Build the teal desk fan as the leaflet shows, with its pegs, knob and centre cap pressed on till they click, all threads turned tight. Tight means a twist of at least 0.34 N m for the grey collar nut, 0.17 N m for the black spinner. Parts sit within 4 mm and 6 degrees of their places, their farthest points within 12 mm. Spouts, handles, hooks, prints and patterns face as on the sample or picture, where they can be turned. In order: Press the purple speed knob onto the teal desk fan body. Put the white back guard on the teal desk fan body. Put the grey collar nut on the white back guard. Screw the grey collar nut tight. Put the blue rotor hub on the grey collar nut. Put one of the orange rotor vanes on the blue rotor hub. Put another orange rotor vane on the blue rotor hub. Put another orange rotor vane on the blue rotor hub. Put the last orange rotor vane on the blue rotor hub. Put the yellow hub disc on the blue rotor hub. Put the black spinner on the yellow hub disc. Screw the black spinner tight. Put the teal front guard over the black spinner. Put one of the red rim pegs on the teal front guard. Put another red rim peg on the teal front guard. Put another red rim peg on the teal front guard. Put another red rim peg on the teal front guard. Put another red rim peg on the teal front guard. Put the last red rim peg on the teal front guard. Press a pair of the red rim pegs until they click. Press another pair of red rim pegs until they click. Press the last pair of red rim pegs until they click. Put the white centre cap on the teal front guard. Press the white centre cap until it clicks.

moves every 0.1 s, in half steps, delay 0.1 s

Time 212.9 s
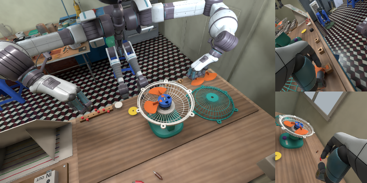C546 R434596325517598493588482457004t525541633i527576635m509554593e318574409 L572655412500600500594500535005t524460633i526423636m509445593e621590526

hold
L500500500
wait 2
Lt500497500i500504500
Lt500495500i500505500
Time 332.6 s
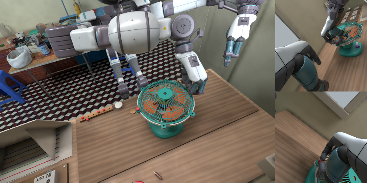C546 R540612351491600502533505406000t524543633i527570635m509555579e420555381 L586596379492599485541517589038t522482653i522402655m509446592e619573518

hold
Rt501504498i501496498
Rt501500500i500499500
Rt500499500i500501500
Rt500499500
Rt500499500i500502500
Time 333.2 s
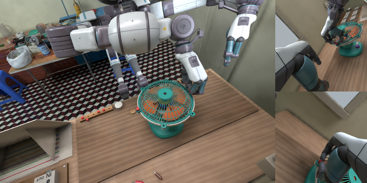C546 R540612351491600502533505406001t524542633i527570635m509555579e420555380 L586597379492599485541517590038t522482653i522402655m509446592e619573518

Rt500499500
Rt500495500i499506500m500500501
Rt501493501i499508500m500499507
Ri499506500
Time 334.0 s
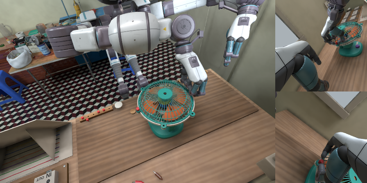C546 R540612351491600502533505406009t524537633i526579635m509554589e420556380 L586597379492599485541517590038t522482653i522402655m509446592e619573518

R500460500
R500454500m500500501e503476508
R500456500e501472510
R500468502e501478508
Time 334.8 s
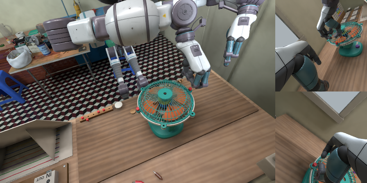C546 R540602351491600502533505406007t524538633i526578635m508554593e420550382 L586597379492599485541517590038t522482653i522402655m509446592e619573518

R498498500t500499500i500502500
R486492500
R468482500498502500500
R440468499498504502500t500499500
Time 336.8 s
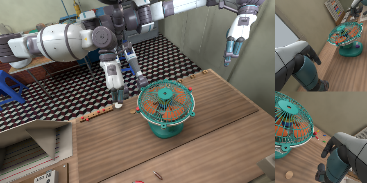C546 R460615351488599497518500402010t524537633i526580635m508554593e349559391 L586597379492599485541517589038t522482653i522402655m509446592e619573518

R399550501500506504500
R400550499
R401550499498506502500
R400548499498506502500e419544555
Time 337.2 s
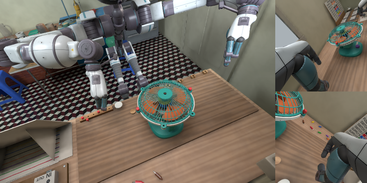C546 R439624351486599497514499401010t524537633i526580635m508554593e332567399 L586597379492599485541517589038t522482653i522402655m509446592e619573518

R400548499498506502500e425536560
R400548499498506502500
R401550499498506502500
R410554498500504502500
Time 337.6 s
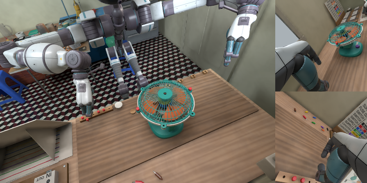C546 R419634351485599496510497401010t524537633i526580635m508554593e316576411 L586596379492599485541517589038t522482653i522402655m509446592e619573518

R424556500500504502500
R454552499
R482544500
R498526500
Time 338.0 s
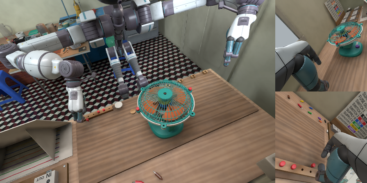C546 R406645350484599496508497400010t524537633i526580635m508554593e306584422 L586596379492599485541517589038t522482653i522402655m509446592e619573518

hold
hold
hold
hold
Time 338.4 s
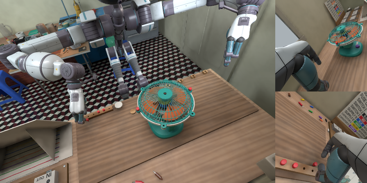C546 R406647350484599496508497400010t524537633i526580635m508554593e306585422 L586597379492599485541517589038t522482653i522402655m509446592e619573518

R500510498
R500522498
R500530498
R500530500e503500494
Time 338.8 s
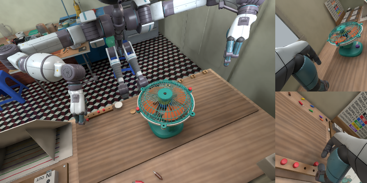C546 R406650350484599496508497400010t524537633i526580635m508554593e306586422 L586597379492599485541517590038t522482653i522402655m509446592e619573518

R500528500
R502522500498502500500
R500514500
R500506500
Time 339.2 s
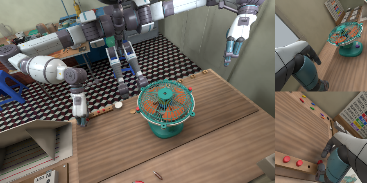C546 R406655350484599496507497400010t524537633i526580635m508554593e306586421 L586597379492599485541517590038t522482653i522402655m509446592e619573518

hold
hold
Rt500503500i500496500
Rt500505500i500495500
Ri501495500
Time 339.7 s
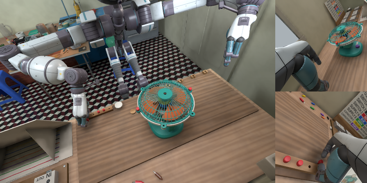C546 R406655350484599496507497400008t524538633i526578636m508554593e306586421 L586597379492599485541517589038t522482653i522402655m509446592e619573518

Ri501495500
Rt500502500i501495500
Rt500502500i500495500
Rt500503500i500495500
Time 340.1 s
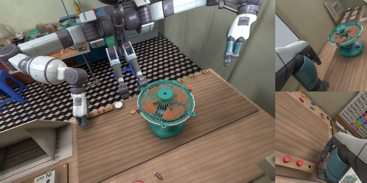C546 R406655350484599496507497400001t524542633i527572636m508554593e306586421 L586597379492599485541517590038t522482653i522402655m509446592e619573518

Rt500500499i500498499
Rt501503497i501496497m500500497
Rt501507496i501494495m500499496
R500496500i501494496
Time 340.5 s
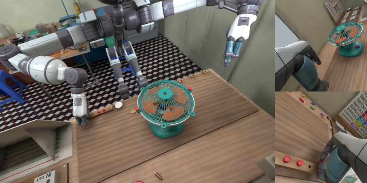C546 R406655350484599496507497400000t524542633i527570635m508554591e306586421 L586597379492599485541517590038t522482653i522402655m509446592e619573518

R500490500t500508497i501493497m500500496
R500480500t501508497m500500496
R500476500m500500496
R500472500t501508497m500500496
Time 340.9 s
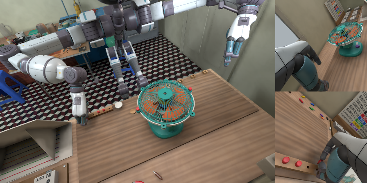C546 R406653350484599495507496400000t524543633i527570635m508554586e306586421 L586597379492599485541517590038t522482653i522402655m509446592e619573518

R500472500i501492497m500500496
R500476500
Rt501509496m500500497
Rt501508497m500501497
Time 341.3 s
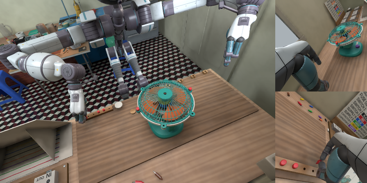C546 R406648350484599495507496400000t524543633i527569636m508554582e306585422 L586597379492599485541517589038t522482653i522402655m509446592e619573518

Rt501505498i501496498
Rt501504499m500502498
R504498498500498502500m500501500
R515490492500492502500
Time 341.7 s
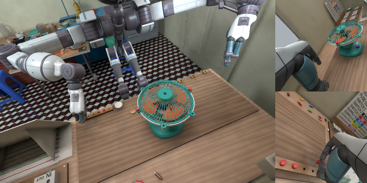C546 R406648350484599496507497400000t524544633i527569636m508555579e306585422 L586597379492599485541517590038t522482653i522402655m509446592e619573518

R532480481500486500500t500504498
R558466468498476500500e528474469
R579454460498468502500
R592446454496462502500
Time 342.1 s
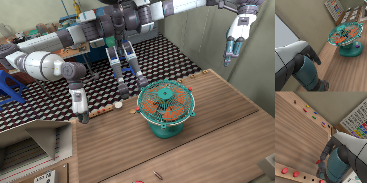C546 R414643346484598493519496402000t524544633i527569636m508555579e309583418 L586596379493599485541517590038t522482653i522402655m509446592e619573518

R594444452496462502500t501505498
R592444452496462500500t501506497i501495497e553468454
R592444452496462500500i501494497m500500499e555462456
R594446454496460500500t501507496i501493496
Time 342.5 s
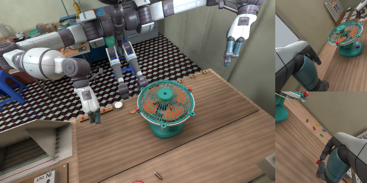C546 R433632336485598487544494410000t524544633i527569636m508555579e320576407 L586597379493599485541517590038t522482653i522402655m509446592e619573518

R595446456496460500500t501508496i501492496
R597452460496460500500t501509496
R601452463496460500500e565476459
R602456465496460500500e567474461
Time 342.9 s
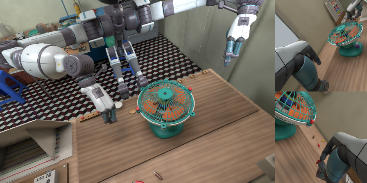C546 R452621327489597481567493426000t524544633i527569636m508555579e332570398 L586597379493599485541517590038t522482653i522402655m509446592e619573518

R604456467496462498500e571478462
R604456469496462498500e575482462
R604458471496460498500
R604458469496460498500
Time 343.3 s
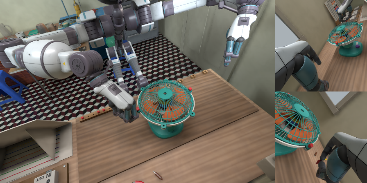C546 R473612320495597476584491447000t524544633i527570636m508555579e347565390 L586597379493599485541517590038t522482653i522402655m509446592e619573518

R604460469496462498500
R606458467496462498500e595502464
R602462469496462498500e596500468
R591476474496466498500
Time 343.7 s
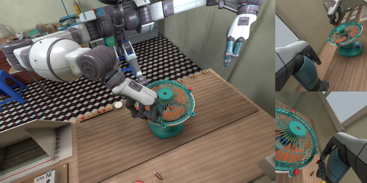C546 R495603314503597474595490471000t524544633i527570636m508555579e364564383 L586597379493599485541517590038t522482653i522402655m509446592e619573518

R573500480496472498500
R542526486498484500500
R515538494498494500500
R500528498t501507497i502493496
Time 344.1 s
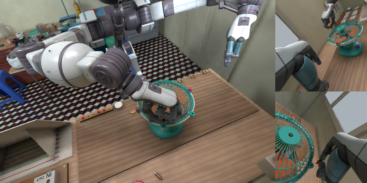C546 R508604310507596474599489487000t524544633i527570636m508555579e379568378 L586597379492599485541517590038t522482653i522402655m509446592e619573518

R498512502t501504498i501495497
Ri501496498
Rm500500501
Rt500504498
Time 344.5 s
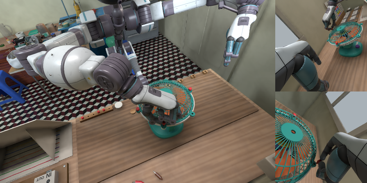C546 R508607310508596473599488487000t524544634i527569636m508555579e379570378 L586596379492599485541517589038t522482653i522402655m509446592e619573518

R498504500
R500510500498502504500
R500514502
R502514502
